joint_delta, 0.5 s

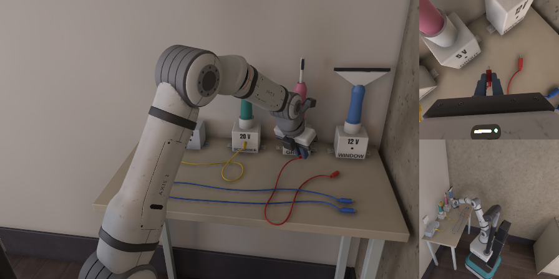R joints 9 28 96 -3 28 5, 705 -106 61, 45 -10 -89, -20 -98 0, 11. Torso joints 332. Base. Camera -194 -415 648, 70 51 -49, 56 -83 -6

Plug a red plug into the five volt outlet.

R392419602488480524489 B500500500
